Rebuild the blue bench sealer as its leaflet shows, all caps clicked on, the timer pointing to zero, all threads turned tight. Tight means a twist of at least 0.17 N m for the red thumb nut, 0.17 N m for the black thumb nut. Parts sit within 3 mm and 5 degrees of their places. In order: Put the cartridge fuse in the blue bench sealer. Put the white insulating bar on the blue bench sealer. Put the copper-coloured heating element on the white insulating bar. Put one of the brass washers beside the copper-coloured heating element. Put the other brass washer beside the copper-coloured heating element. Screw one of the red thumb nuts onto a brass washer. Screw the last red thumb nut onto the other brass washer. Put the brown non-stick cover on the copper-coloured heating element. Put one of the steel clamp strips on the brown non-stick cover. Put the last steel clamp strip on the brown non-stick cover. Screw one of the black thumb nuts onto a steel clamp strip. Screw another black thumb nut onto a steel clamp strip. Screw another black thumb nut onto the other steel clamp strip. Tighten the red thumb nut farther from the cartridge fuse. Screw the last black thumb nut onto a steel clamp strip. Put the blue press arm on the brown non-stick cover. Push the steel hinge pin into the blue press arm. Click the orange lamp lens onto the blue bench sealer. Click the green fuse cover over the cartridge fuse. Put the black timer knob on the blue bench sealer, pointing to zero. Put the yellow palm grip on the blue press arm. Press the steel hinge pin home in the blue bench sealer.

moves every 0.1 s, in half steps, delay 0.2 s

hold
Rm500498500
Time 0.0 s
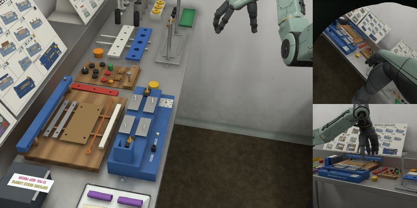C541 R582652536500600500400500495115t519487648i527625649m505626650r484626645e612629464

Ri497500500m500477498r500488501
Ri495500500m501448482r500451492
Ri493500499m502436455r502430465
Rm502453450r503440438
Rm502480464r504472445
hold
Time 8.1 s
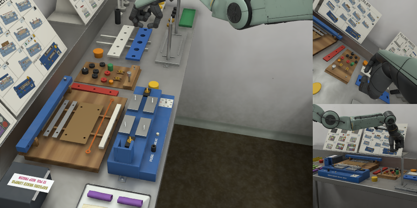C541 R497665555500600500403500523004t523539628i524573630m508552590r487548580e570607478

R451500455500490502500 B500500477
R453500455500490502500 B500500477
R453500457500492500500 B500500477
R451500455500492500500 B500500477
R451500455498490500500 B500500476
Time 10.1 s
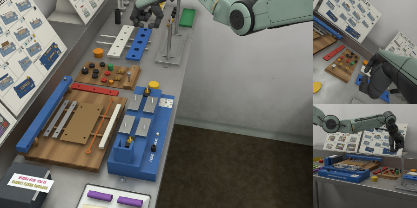C541 R498665555500600500403500523004t523539628i524573630m508552590r487548580e573612480

R446500452500490502500 B500500475
R448500452500490500500 B500500475
R448500452498490500500 B500500475
R446500450498490500500 B500500476
R446500452500490500500 B500500476
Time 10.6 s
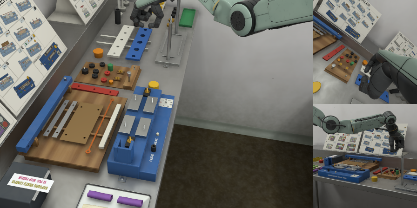C541 R498665555500600500403500523004t523539628i524573630m508552590r487548580e574613480

R446500452500490500500 B500500476
R448500452500490500500 B500500476
R448500454500490502500 B500500476
R450500453500492502500 B500500476
R448500454500492500500 B500500477
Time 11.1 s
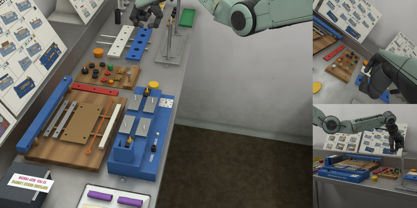C541 R498665555501600500403500523004t523539628i524573630m508552590r487548580e575613481

R448500454500490500500 B500500477
R448498454500490500500 B500500477
R451500455498490500500 B500500477
R453500455498490500500 B500500478
R453498457500492502500 B500500478
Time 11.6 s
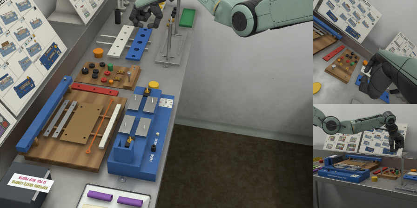C541 R497665555500600500403500523004t523539628i524573630m508552590r487548580e575614481

R453500455500492502500 B500500479
R453500455500490500500 B500500479
R453500457500490500500 B500500480
R455500461500492500500 B500500480
R457500461500492500500 B500500480
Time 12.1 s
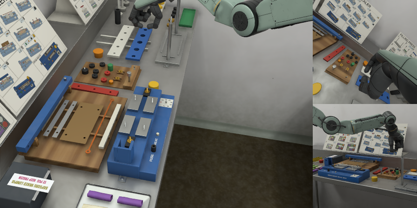C541 R497665554500600500403500522004t523539628i524573630m508552590r487548580e576614481

R457498461500492500500 B500500480
R457500461500492500500 B500500481
R459500462498492500500 B500500482
R459500462498492500500 B500500482
R459500462500494502500 B500500482
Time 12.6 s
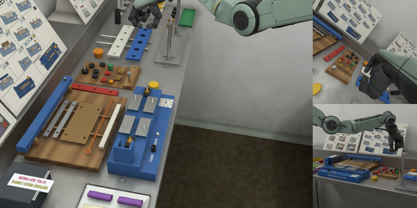C541 R496665554500600500402500522004t523539628i524573630m508552590r487548580e576614482

R462500464500494502500 B500500483
R464500466500492500500 B500500484
R464498466500492500500 B500500484
R464500468500494500500 B500500484
R466500470500494500500 B500500485
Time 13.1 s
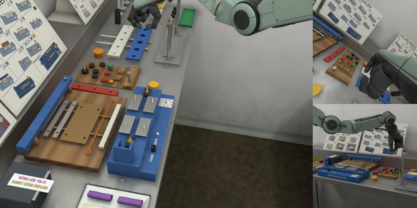C541 R496665553500600500402500522004t523539628i524573630m508552590r487548580e576613482

R468500469500494500500 B500500486
R468500469500494500500 B500500486
R469500471500494500500 B500500487
R471498473500494500500 B500500488
R471498475500494502500 B500500488
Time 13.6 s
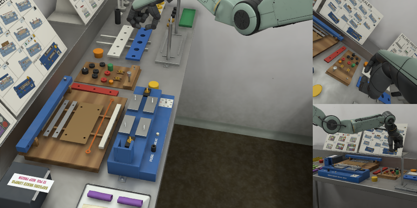C541 R495665553500600500402500522004t523539628i524573630m508552590r487548580e577613482

R473500477500496502500 B500500488
R475500477500496500500 B500500489
R477500476500494500500 B500500490
R477498478 B500500491
R477500478500496500500 B500500492
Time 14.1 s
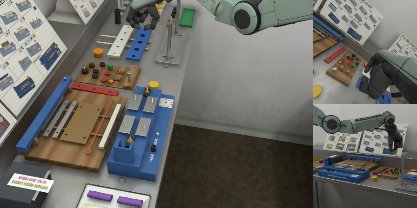C541 R494665552500600500402500521004t523539628i524573630m508552590r487548580e577613482

R480500480500496500500 B500500492
R482500484500496500500 B500500492
R484500486 B500500493
R484500486498498500500 B500500494
R486500485500496500500 B500500495
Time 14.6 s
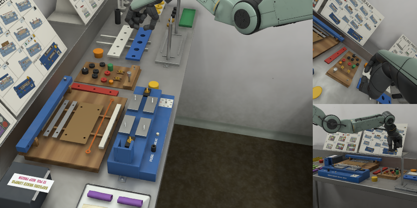C541 R493665551500600500402500520004t523539628i524573630m508552590r487548580e577612482

R486498487 B500500496
R488500487500498500500 B500500496
R491500491 B500500497
R493500493 B500500498
R493500495500498500500 B500500498
